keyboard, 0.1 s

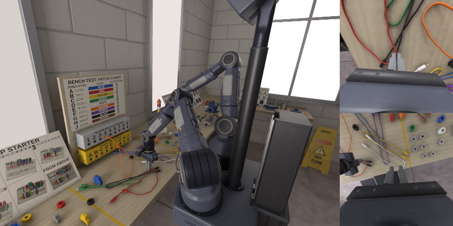R 63 417 1043, -13 98 11, 65 0 76, 14. L -106 651 858, 0 100 0, -76 0 65, 3. Base. Camera 679, 1 32 95, 100 -4 0

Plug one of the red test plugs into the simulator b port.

L> a1 r1 s1 x2
